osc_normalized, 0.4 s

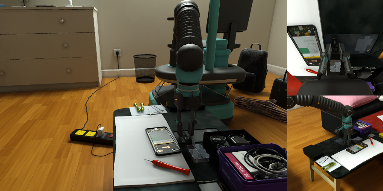R 270 733 24, 0 0 -100, -100 -5 0, 23. Camera 478 1311 350, -12 -94 -32, -99 13 -2

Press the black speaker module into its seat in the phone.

[0.000, 0.002, -0.040, 0.000, 0.000, 0.000, 0.52]
